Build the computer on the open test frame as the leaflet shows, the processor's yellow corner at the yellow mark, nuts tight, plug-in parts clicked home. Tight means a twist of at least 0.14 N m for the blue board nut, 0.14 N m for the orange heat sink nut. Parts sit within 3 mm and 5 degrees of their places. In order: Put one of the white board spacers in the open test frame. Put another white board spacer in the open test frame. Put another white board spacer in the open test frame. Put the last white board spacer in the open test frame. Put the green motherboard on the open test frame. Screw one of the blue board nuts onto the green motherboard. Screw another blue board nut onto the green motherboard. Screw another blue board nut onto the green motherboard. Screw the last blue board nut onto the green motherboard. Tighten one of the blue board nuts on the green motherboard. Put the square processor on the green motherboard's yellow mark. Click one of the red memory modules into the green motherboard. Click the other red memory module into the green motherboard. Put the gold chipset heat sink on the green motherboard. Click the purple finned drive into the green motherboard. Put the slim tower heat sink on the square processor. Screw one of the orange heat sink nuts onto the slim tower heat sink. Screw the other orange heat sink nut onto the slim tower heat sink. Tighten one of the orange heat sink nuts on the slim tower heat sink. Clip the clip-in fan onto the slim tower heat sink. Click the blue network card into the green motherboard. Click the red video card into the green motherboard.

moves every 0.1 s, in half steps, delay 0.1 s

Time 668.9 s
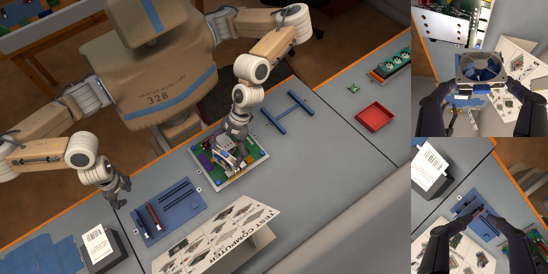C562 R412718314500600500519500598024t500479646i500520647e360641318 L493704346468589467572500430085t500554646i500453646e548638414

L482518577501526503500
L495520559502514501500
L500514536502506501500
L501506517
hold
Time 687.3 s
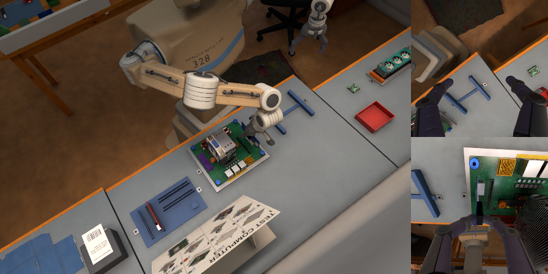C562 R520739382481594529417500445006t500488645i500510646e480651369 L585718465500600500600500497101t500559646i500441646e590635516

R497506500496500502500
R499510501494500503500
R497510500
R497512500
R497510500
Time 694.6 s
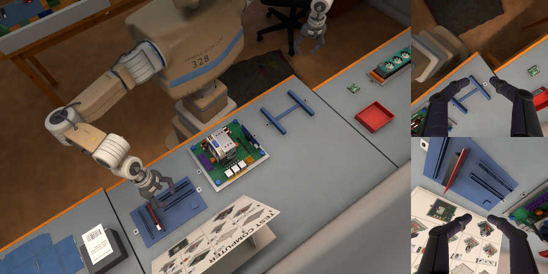C562 R444729313531594485546499589028t500477646i500522646e380665353 L584718464500600500600500497037t500527646i500473646e590636516

R432536438499572501500
R445542451499556501500
R464538469499536501500
R481528485497518500500
R496514496
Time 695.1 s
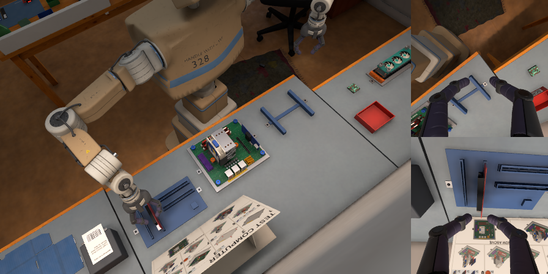C562 R429740299519594472584499555028t500477646i500522646e377668355 L585718464500600501600500497037t500527646i500473646e590636516

R499504501499500501500
hold
hold
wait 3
R504494504 L502498504
R507494504
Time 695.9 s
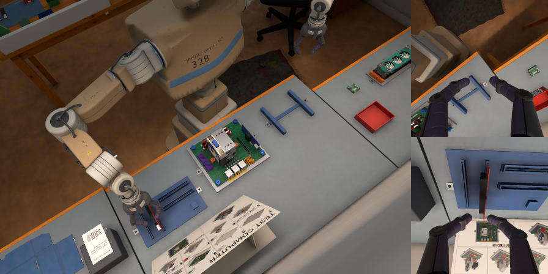C562 R428741299518594471584500554028t500477646i500522646e377669355 L585718464500600501600500497037t500527646i500473646e590636516

L500500506
hold
L500498503
hold
R500500503
R500508506
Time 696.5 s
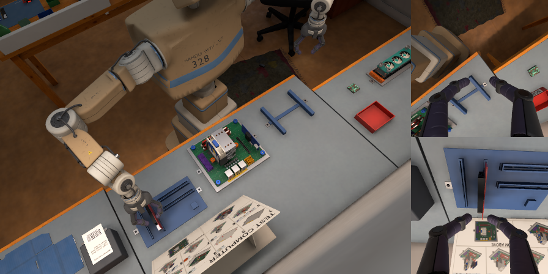C562 R429741299518594471584500554028t500477646i500522646e377668355 L585718465500600501600500497037t500527646i500473646e590636516

R502518507
R502526507
R502526504499498499500
R502520504
R500510503500500500500
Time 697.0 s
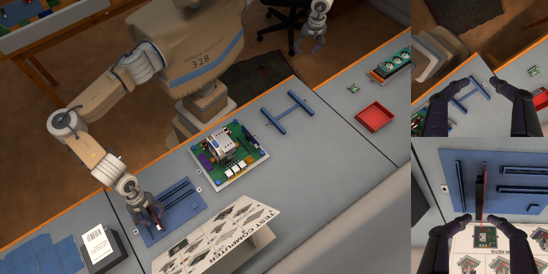C562 R430747300519594471584500555028t500477646i500522646e377669355 L585718465500600501600500497037t500527646i500473646e590636516

hold
hold
hold
Rt500505500i500496500
hold
Rt500505500i500496500
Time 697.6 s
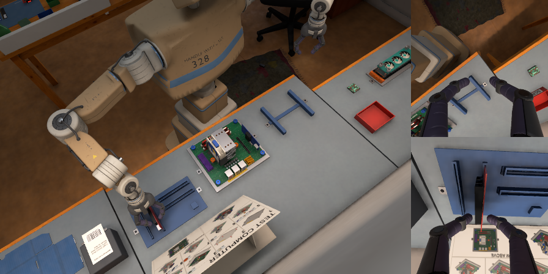C562 R430749300519594471584500555024t500480646i500521646e378670355 L585718465500600501600500497037t500527646i500473646e590636516

Rt500505500i500496500
Rt500505500i500496500
Rt500505500i500496500
Rt500505500i500496500
Rt500500499i500496501
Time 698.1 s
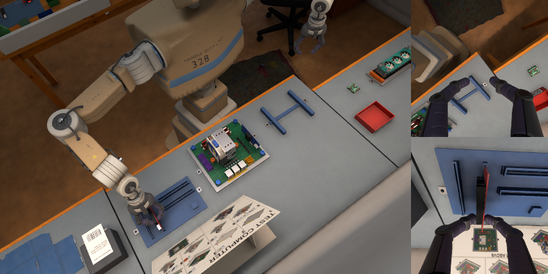C562 R430749300519594471584500555012t500487646i500515646e378670355 L585718465500600501600500497037t500527646i500473646e590636516

Rt500502499i500499500
Rt500515493i500480491
Rt500530483i500461474
Rt500539472i500451457
Rt500537473i500451458
hold
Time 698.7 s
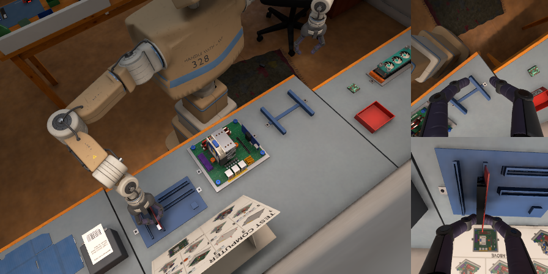C562 R429749300519594471584500555006t500489645i500512646e378670355 L585718465500600501600500497037t500527646i500473646e590636516

hold
R502486504t500536474
R502476504
R503464503
R506452503
R517444511
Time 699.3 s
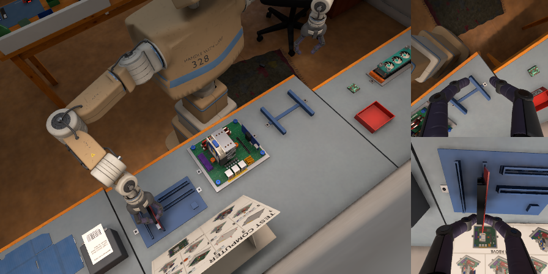C562 R430745300519594471584500555006t500490645i500513646e377669355 L585718465500600501600500497037t500527646i500473646e590636516

R533440520
R555436532
R574432544
R588434555501498501500e554452469
R592442562e563434471
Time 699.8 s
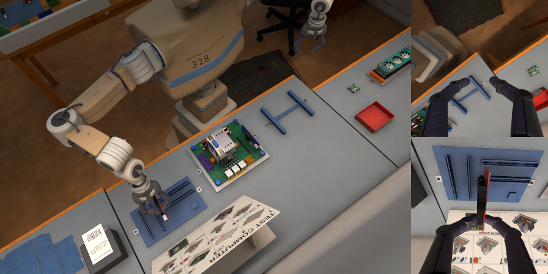C562 R441730306519594471584500555006t500490645i500513646e382664352 L585718465500600501600500497037t500527646i500473646e590636516

R593448565e569418479
R591452566e576414486
R593456571e586418493
R593458571503498500500e592420501
R594460572e598428507
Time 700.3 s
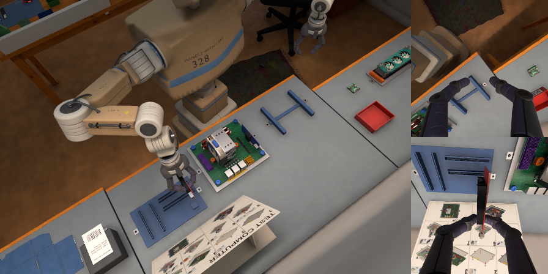C562 R465717322518594471583501555006t500490645i500513646e401645347 L585718465500600501600500497037t500527646i500473646e590636516

R593458571e598440512
R594458572e601438527
R593458571e600440539
R593458571e598452542
R591460569e595466542
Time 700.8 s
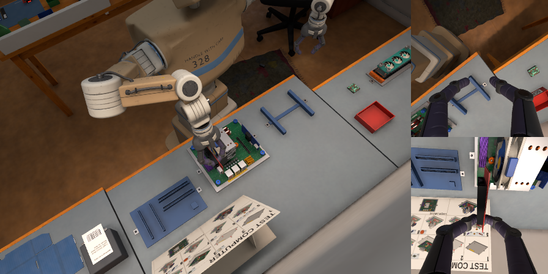C562 R490707341518594472583501556006t500490645i500513646e427626353 L585718465500600501600500497037t500527646i500473646e590636516

R590464568503500500500e593474547
R589468569e592482551
R584486571t500535476i500451458e589494551
R574510570e585508544
R551546559e572524526
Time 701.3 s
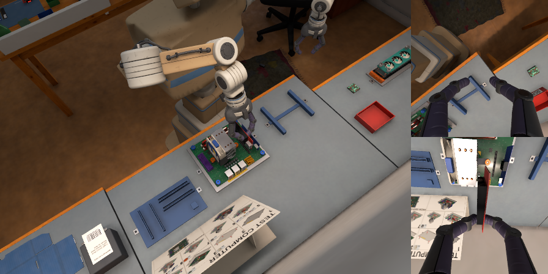C562 R515699359517595473583501556006t500490645i500513646e451620366 L585718465500600501600500497037t500527646i500473646e590636516

R526578546501500499500e558538505
R500602530e545552487
R484610517e536558476
R476612513e533562476
R475602512e529568475
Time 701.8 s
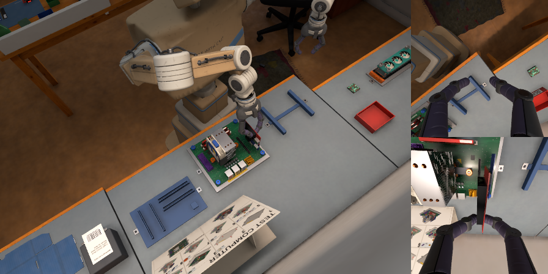C562 R521721370517595473583500556006t500490645i500513646e466630367 L585718465500600500600500497037t500527646i500473646e590636516

R479574511e521558481
R486548506
R490522502
hold
hold
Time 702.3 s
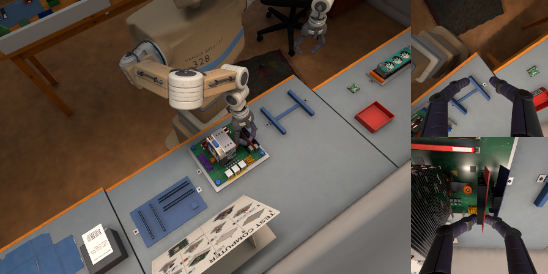C562 R518739372518595473583500556006t500490645i500513646e471642363 L585718465500600500600500497037t500527646i500473646e590636517

hold
R497498500
hold
hold
hold
Ri500451457
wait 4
R493498499
hold
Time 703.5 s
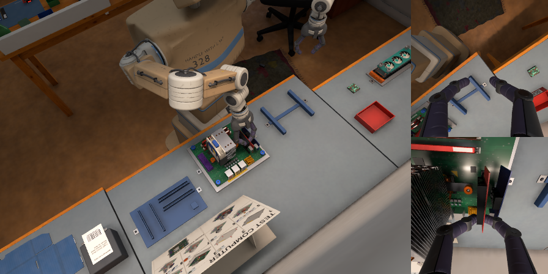C562 R518739372518595473583500556006t500490645i500513646e471642363 L585718465500600500600500497037t500527646i500473646e590636517

hold
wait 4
R497498500t500536474i500451459
R496504499500502497500
R496508499
R496510499
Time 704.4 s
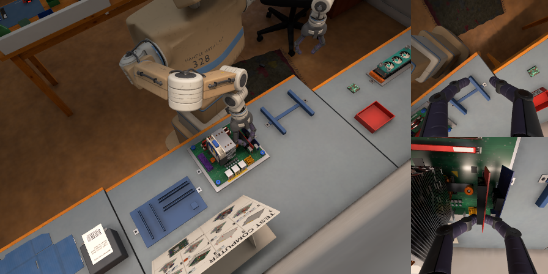C562 R517740372519595473584499555006t500490645i500513646e471642363 L585718465500600500600500497037t500527646i500473646e590636517

R496512499
R497512500
R497508500
R497502500499500499500
hold
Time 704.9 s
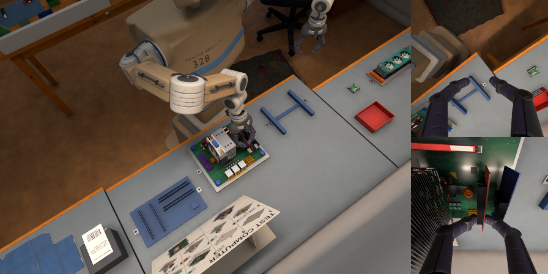C562 R517743371519594473584499555006t500490645i500513646e471645362 L585718465500600500600500497037t500527646i500473646e590636517

hold
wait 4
R497500500t500520490i500470484
Rt500501500i500499500
Rt500498500i500502500
Rt500498500i500502500
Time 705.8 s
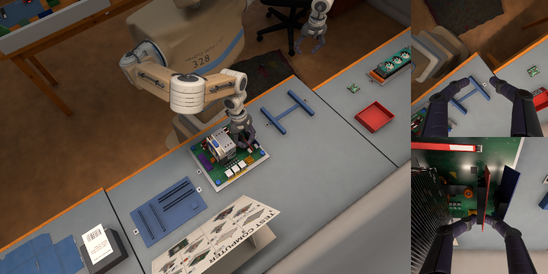C562 R517743371519594473584499555008t500489645i500514646e472645362 L585718465500600500600500497037t500527646i500473646e590636517

hold
hold
R497490500
R497478500t500500499
R497468500
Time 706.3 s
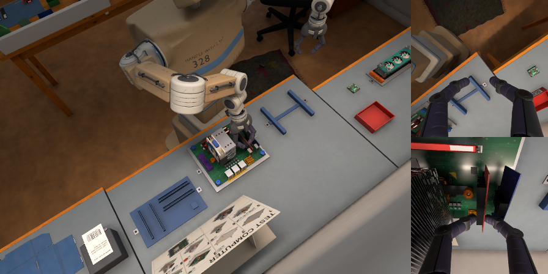C562 R517743371519594473584499555013t500487645i500516646e472645362 L585718465500600500600500497037t500527646i500473646e590636517

R497466500
R497474500t500499500
R497486500t500498501
Rt500497501
Ri500501500
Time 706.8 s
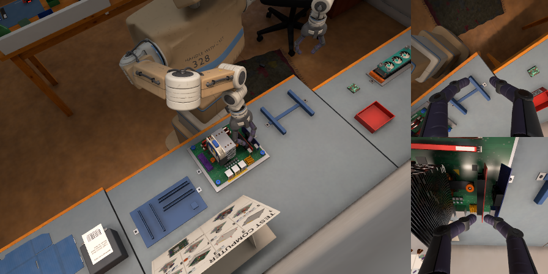C562 R517737371519594473584499555013t500486645i500516646e469641362 L585718465500600500600500497037t500527646i500473646e590636517

Rt500498501
R496498504t500503501i500496501
R492498512
R486498517t500505500
R485498522497500500500t500505500i500494500
R486498520t500505500i500494500
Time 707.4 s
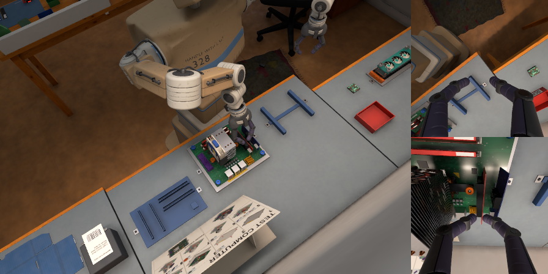C562 R516737373519594473584499555009t500487646i500513647e470641363 L585718465500600500600500497037t500527646i500473646e590636517

R488498516t500505500i500494500
R490498510t500501500i500498499
Rt500512494i500481490
R496500502t500527483i500462472
R497504500t500532478i500456464
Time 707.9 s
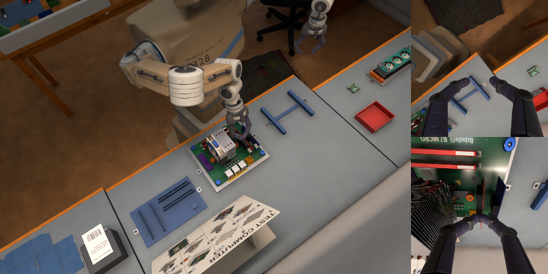C562 R514737377519594472584500555000t500493646i500506646e472640365 L585718465500600500600500497037t500527646i500473646e590636516

R499510501t500525484i500464474
R499514501t500518489i500472482
R496518502t500512493i500480489
R494522500t500506496i500490495
R497524500t500521487i500471480
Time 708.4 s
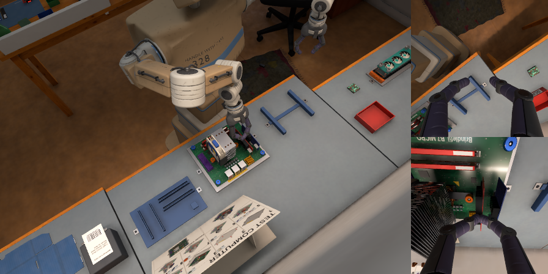C562 R514739377519594471584500555000t500494645i500504645e473642365 L585718465500600500600500497037t500527646i500473646e590636516

Rt500535473i500456458
R497514500t500539467i500451448e506504503
R496504502501500501500t500538468
R496498502t500497503i500501503
hold
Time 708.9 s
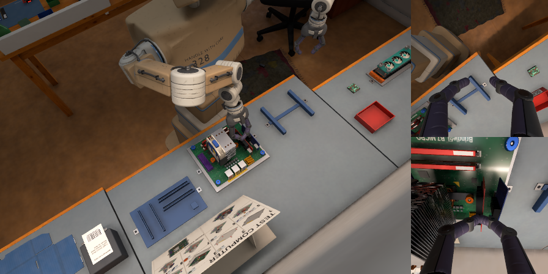C562 R514740377519594471584500555000t500495643i500504643e473641365 L585718465500600501600500497037t500527646i500473646e590636516

Rt500498503
Rt500504501i500500502
Rt500510495i500489495
Rt500528483i500466476
Rt500541467i500451450
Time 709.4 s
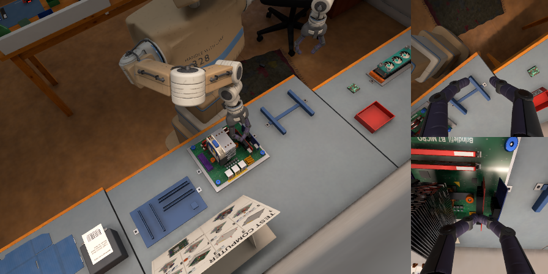C562 R514739377519594471584500555000t500491647i500503646e473641365 L585718465500600500600500497037t500527646i500473646e590636516

R497498500t500542464i500449444
Rt500540465i500451445
hold
Rt500538465i500452445
Ri500453445
Rt500537466
Rt500531473i500459457
Rt500513490i500481485
Rt500492500i500510501
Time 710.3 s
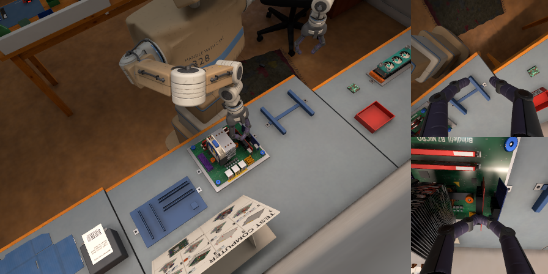C562 R514739377519594471584500555000t500493644i500502643e473641365 L585718465500600500600500497037t500527646i500473646e590636516

Rt500486503i500519505
Rt500487503
Rt500493502i500513504
R497496500t500500501i500506502
R497492500t500502500i500499500
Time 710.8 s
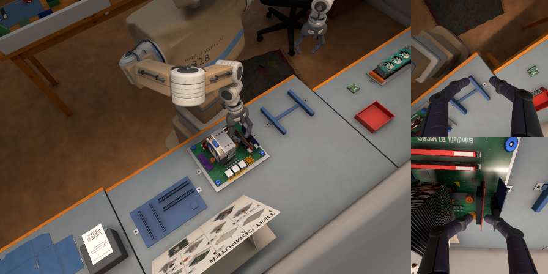C562 R514739377519594471584500555022t500479645i500518647e473641365 L585718465500600500600500497037t500527646i500473646e590636516

R497480500t500503500
R497466500
R497454500t500502500i500498499
R496444502
R496448502t500501500i500498500
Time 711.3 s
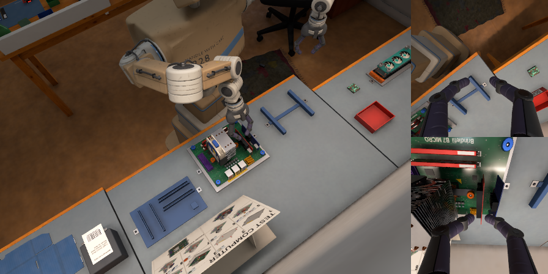C562 R514733377519594471584500555018t500483646i500517647e470637366 L585718465500600500600500497037t500527646i500473646e590636516

R497460500t500501500
R497476500
Ri500499500
R497496500t500501501i500499500
hold
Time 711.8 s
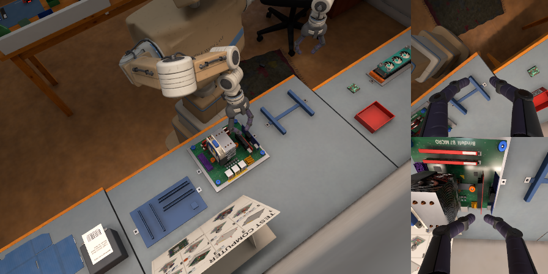C562 R514725377519594471584500555015t500484646i500515647e467632366 L585718465500600500600500497037t500527646i500473646e590636516

Rt500498500i500502500
R494488503t500485500i500515500
R493472504t500477500i500523500
R489444509e474450522
R482420513e459432532
R479402519e449432531
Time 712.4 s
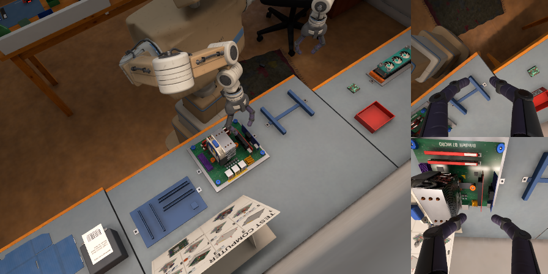C562 R513719378519594471584500555053t500464647i500534647e464627368 L585718465500600501600500497037t500527646i500473646e590636516

R478392521
R479392519
R479396519e443448540
R483420515e455456542
R488444510e470472529
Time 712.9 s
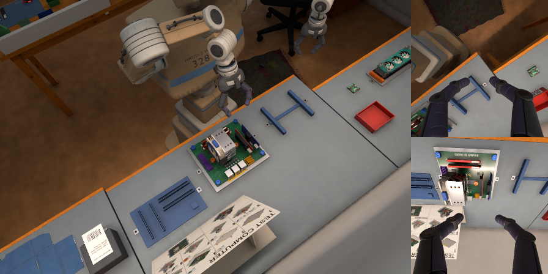C562 R508692383519594471584500555060t500461646i500538647e449610377 L585718465500600501600500497037t500527646i500473646e590636516

R493470504
hold
hold
hold
hold
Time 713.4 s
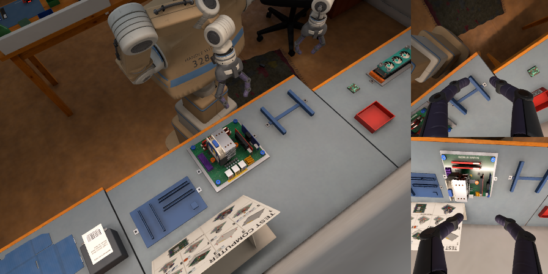C562 R507685384519594472584500555060t500461646i500538647e445606381 L585718465500600500600500497037t500527646i500473646e590636516

hold
hold
hold
hold
hold
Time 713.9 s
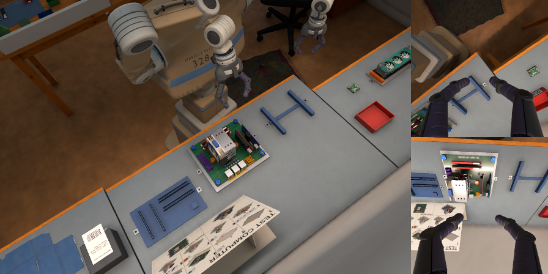C562 R507685384519594471584500555060t500461646i500538647e445606381 L585718465500600500600500497037t500527646i500473646e590636516

hold
hold
hold
hold
hold
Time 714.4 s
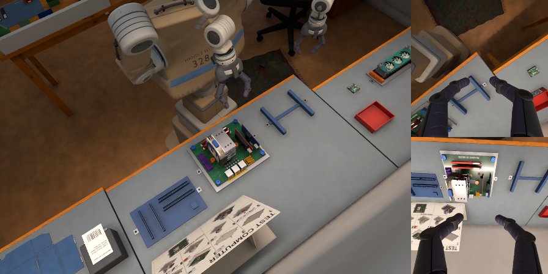C562 R507685384519594471584500555060t500461646i500538647e445606381 L585718465500600500600500497037t500527646i500473646e590636516

done
